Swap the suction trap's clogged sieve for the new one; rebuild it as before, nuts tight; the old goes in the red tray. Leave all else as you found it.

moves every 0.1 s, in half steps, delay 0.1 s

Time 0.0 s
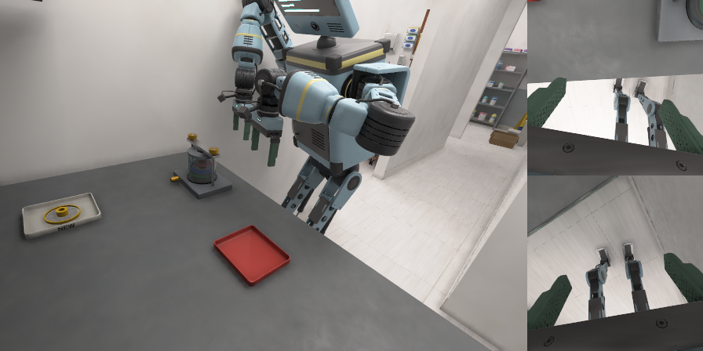C527 R486587508500600499457501590110e490468550 L508578436500600500458500591110e569534389

hold
L502484499498496501500
L503460496497492504500
L504436495497488506500
L507422496497484506500
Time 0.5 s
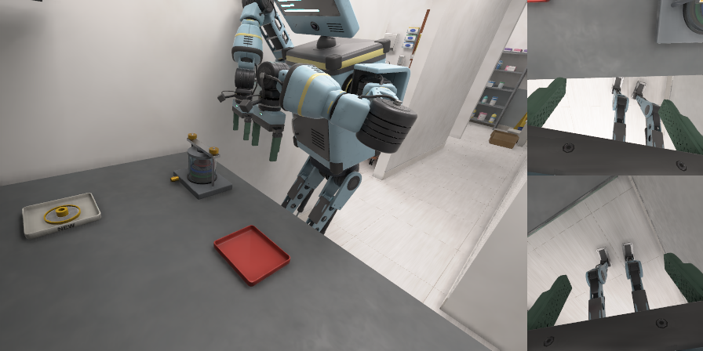C527 R486587508500600499457501590110e490468550 L508572435498600499454500589110e569532389

L509416495497482506500
L508414494495482507500e505442502
L508410494495482507500e512432501
L508408494495482507500e514422506
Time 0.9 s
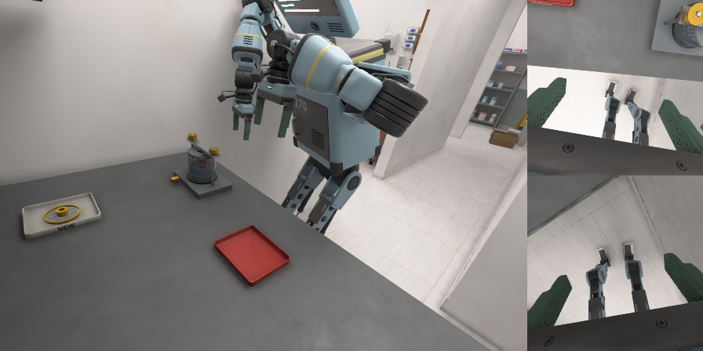C527 R486587508500600499457501590110e490468550 L510553434493600495443500582110e570523389

L508412494494484506500e518420509
L506416494495484507500e515426512
L506430494496486505500e516442514
L506440494497488504500e514450513
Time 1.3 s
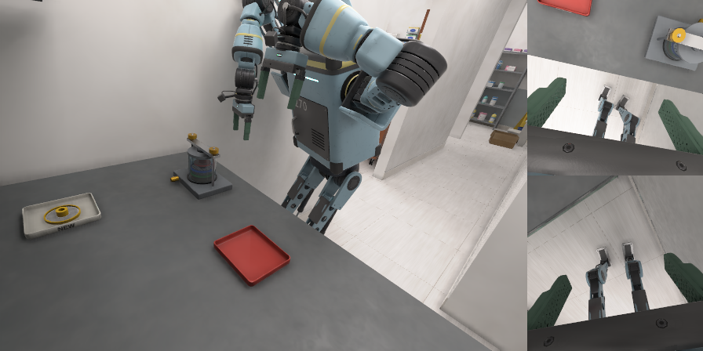C527 R486587508500600499457501590110e490468550 L512533432488599489432500573110e574503392

L503462496499492503500e512466510
L501484497e503486505
Le498500501
hold
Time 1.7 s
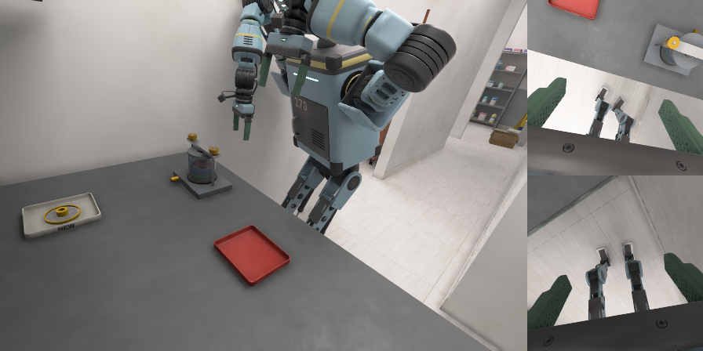C527 R486587508500600499457501590110e490468550 L512528432488599488429500570110e576499393

L500502500
hold
L496502502500506500460
L481516503499530498460
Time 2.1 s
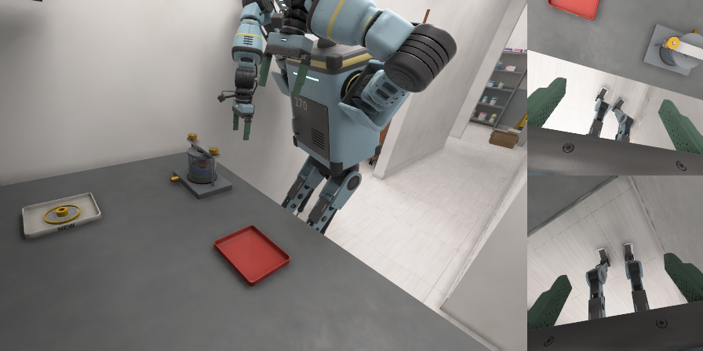C527 R486587508500600499457501590110e490468550 L512528432488599488429500571110e576499393

L467532506499556498460
L461538507501576497460
L463538506503586496460
L465536507500594496500e480526497
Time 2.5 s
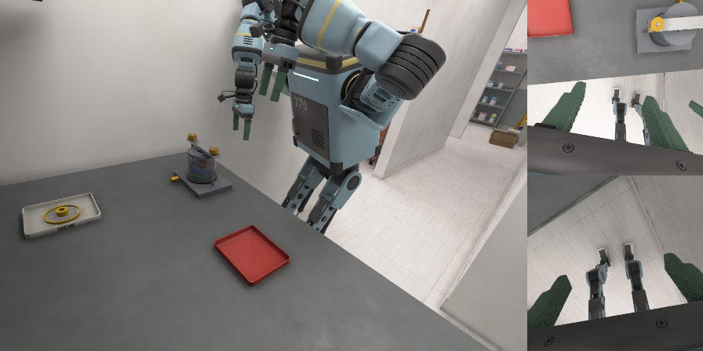C527 R486587508500600499457501590110e490468550 L505535433486599495469500595060e572503392

L468534508500596496500e476522501
L470532507500596496500e474522502
L472528506499596498500e475518504
L473534505498598496500
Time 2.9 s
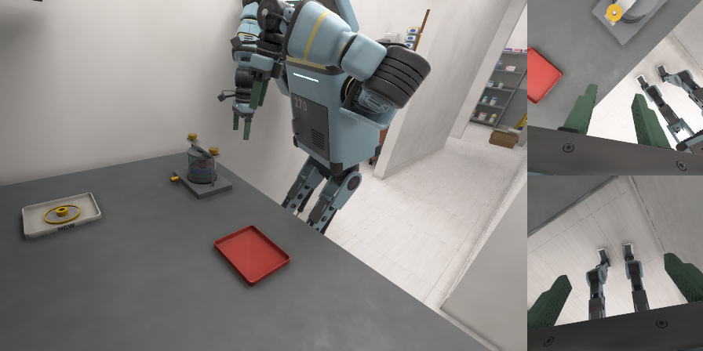C527 R486587508500600499457501590110e490468550 L497543435490599506547500588042e566510392

L475530504496596497500
L475528504496596497500
L474528502495596498500e465516512
L474528502496596500500e468512512
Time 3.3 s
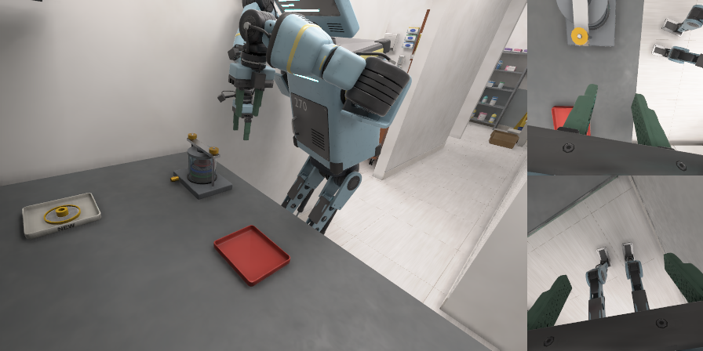C527 R486587508500600499457501590110e490468550 L492548436497600509591500542042e560514393

L476528501496596500500e471510513
L474528502496596500500
L472528503496596500500
L471530502496596502500
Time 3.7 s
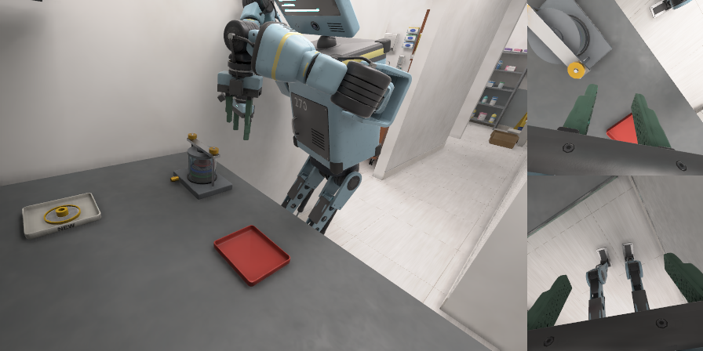C527 R486587508500600499457501590110e490468550 L487555436502600506595500470042e553517396

L470530500497596504500
L469532501497596504500e475514513
L468534503497596504500e476510515
L465534503497592504500e476514515
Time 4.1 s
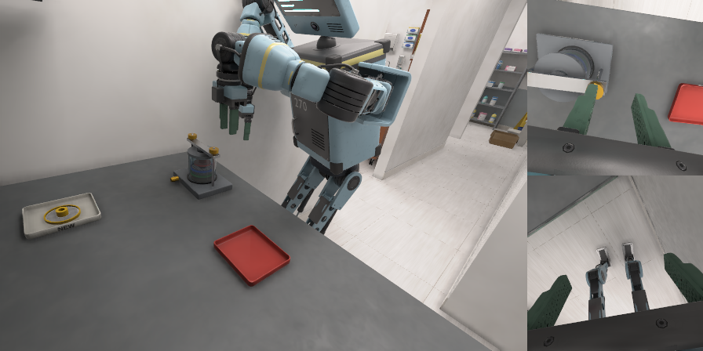C527 R486587508500600499457501590110e490468550 L480562436503600502551500414042e546521400

L462534504498586505500e477516517
L465538503499574503500e479518516
L470528502499556503500e482512514
L483520502501530502500e489510506
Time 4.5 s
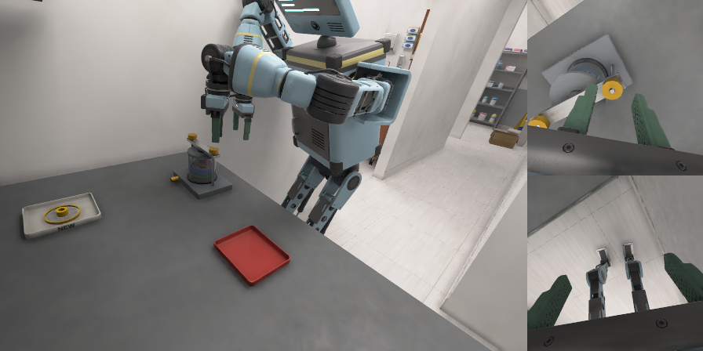C527 R486587508500600499457501590110e490468550 L472569437501600500493500400042e541524403

L494504501501510502500
hold
L500498500
L500506500
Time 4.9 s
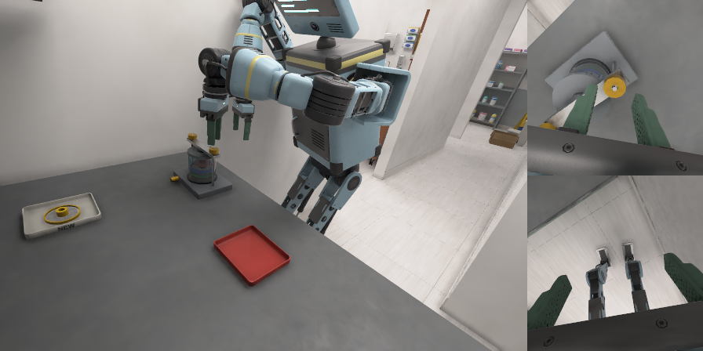C527 R486587508500600499457501590110e490468551 L470571437500600500484500401042e540525404

L500522500
L500534500
L500536500
L500526500500500500460
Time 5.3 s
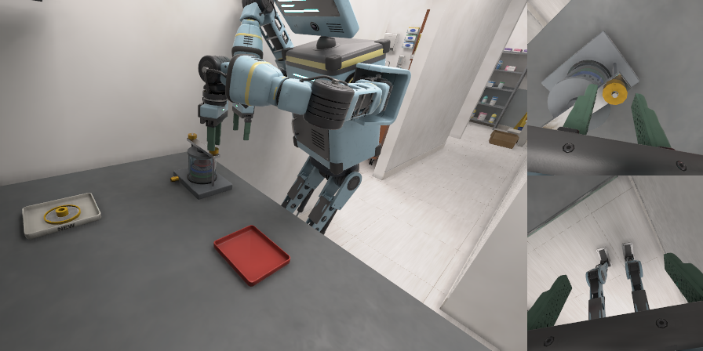C527 R486587508500600499457501590110e490468551 L470576437500600500484500401042e540527404

L500514500500500500460
L500504500500500500467
hold
L500502500500488500500
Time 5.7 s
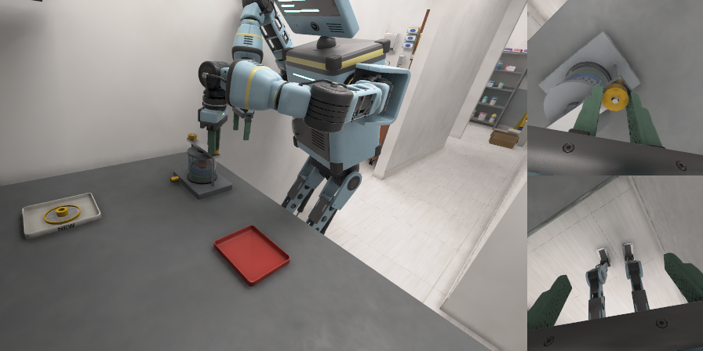C527 R486587508500600499457501590110e490468551 L470578437500600500484500401029e540529404

L500502500498446501500
L500502500498406501500e500498500
L500502500500390500500
L500502500500386500500
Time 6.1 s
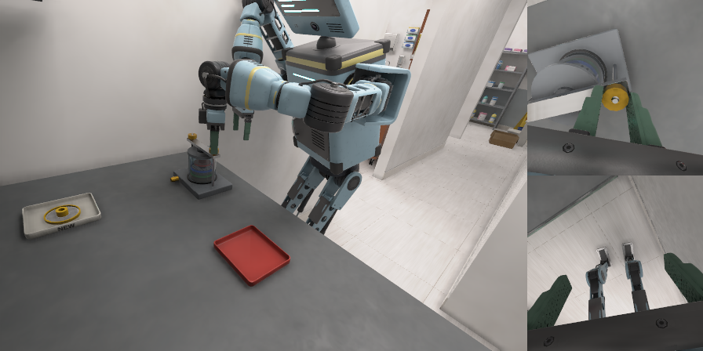C527 R486587508500600499457501590110e490468551 L470578437500600500532500405029e540529404

L500500500500386500500e500498500
L500500500500386500500
L500500500500386500500
L498500501498386501500
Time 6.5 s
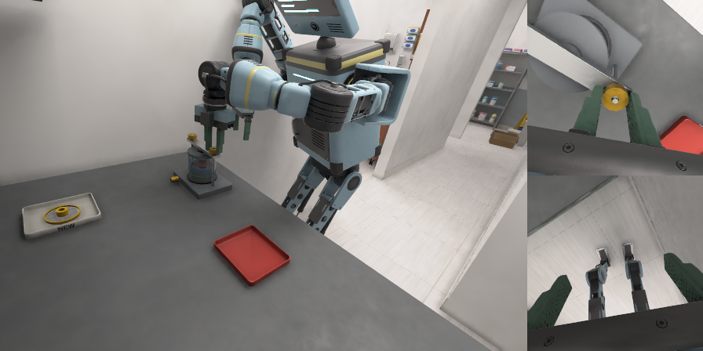C527 R486587508500600499457501590110e490468551 L470578437500600500593500463029e540529404

L498500501498388501500e501496502
L498500501501388502500
L498500501501386502500
L498500501499386503500e499500498
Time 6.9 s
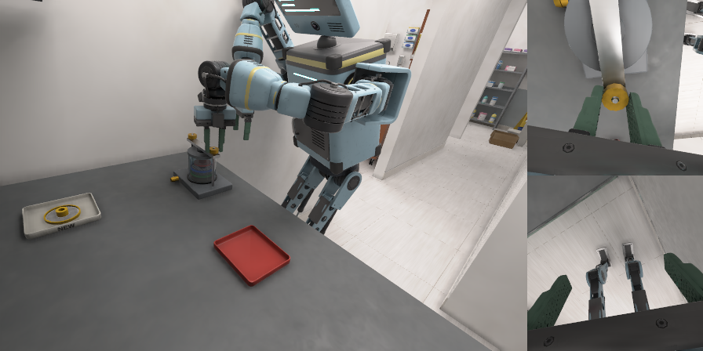C527 R486587508500600499457501590110e490468550 L471578437501600500583499556029e540530404

L498498501499386503500
L498498501499386503500
L497498499499388503500e500498500
L497498499499386503500
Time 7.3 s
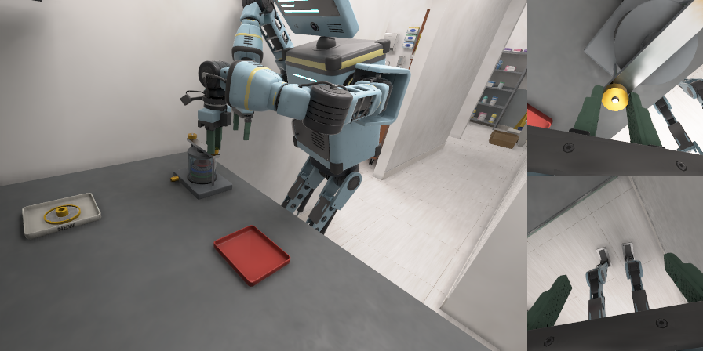C527 R486587508500600499457501590110e490468551 L471578437501600500522500598029e540530404

L497498499498386501500
L497498499498388501500e498498501
L497498499498388501500
L497498499498386501500
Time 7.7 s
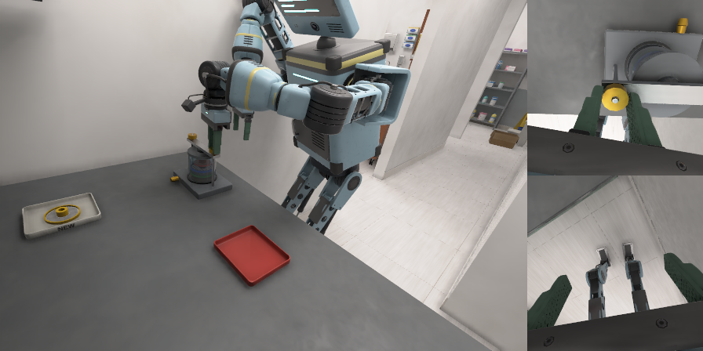C527 R486587508500600499457501590110e490468551 L471578437500600500441500580029e540530404

L497498499498386501500e501498502
L497496499498386501500
L497496499498386501500
L499496498498386501500
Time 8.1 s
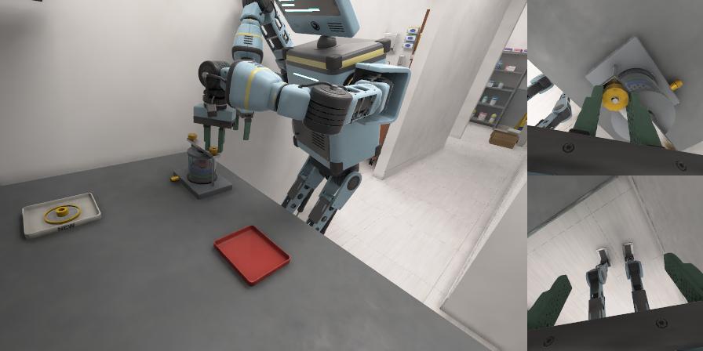C527 R486587508500600499457501590110e490468550 L471578438500600500400500507029e540530404

L499496498498388501500e499496498
L499496498498400501500
L499496498498438501500
hold
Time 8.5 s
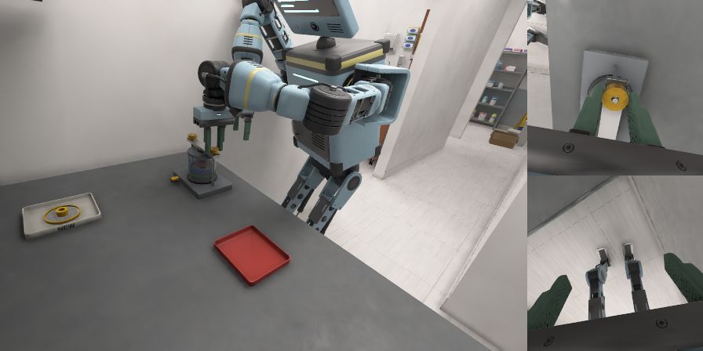C527 R486587508500600499457501590110e490468551 L470578437501600500424501435029e539531404

hold
L499496498498500501510
L499496498498500501506
L500498500500500500510
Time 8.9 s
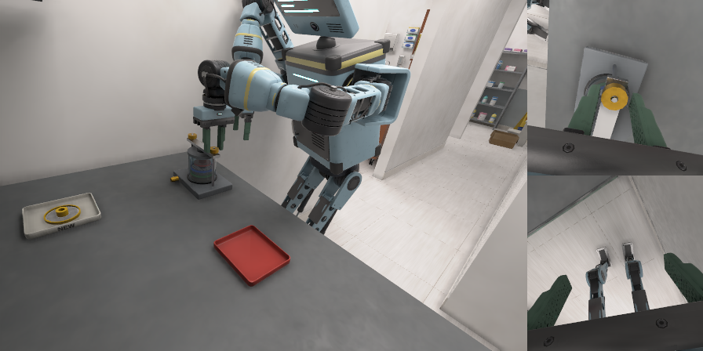C527 R486587508500600499457501590110e490468551 L470577437500600500426500433039e539531404

L501502502500532500500
L501502502500580500500
L500502500500608500500e502494499
L500502500500614500500
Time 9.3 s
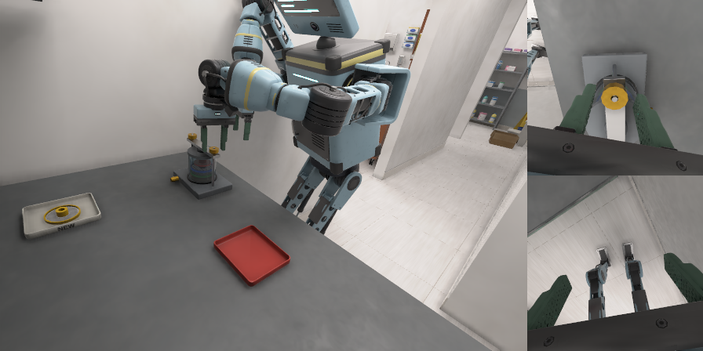C527 R486587508500600499457501590110e490468551 L470578437500600500403500476046e540531404

L500500500499616498500
L502502499499616498500
L500500500500616500500e502494499
L500502500500616500500
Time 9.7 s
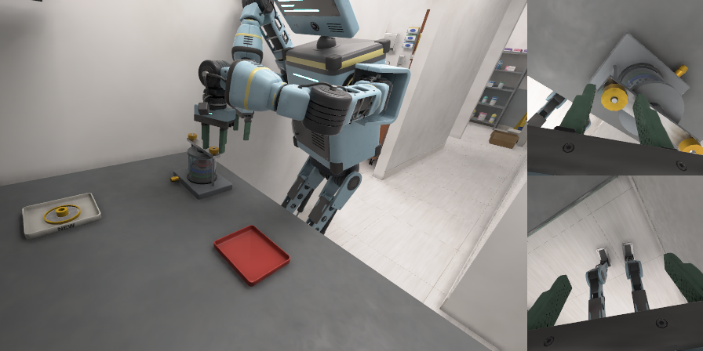C527 R486587508500600499457501590110e490468550 L470578437500600500414500551046e540531404

L500500500499618498500
L500502500499616498500
L500500500500616500500e499494498
L500502500499616498500
